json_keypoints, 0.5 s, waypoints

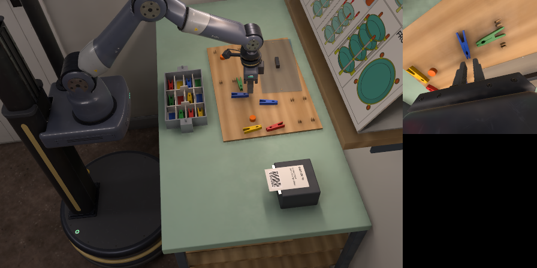R 630 4 892, 0 1 -100, 14 99 1, 17. Base. Camera 458 -1029 1922, -1 63 -77, 99 -8 -8
{"arm": {"points": [629.4, 2.6, 1011.6, 627.1, -14.8, 891.5, 632.2, 21.9, 891.8]}, "base": [0.0, 0.0, 0.000]}

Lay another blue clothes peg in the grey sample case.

{"arm": {"points": [629.8, 1.9, 985.0, 628.2, -16.0, 864.9, 633.3, 20.7, 865.1]}, "base": [0.0, -0.2, 0.000]}
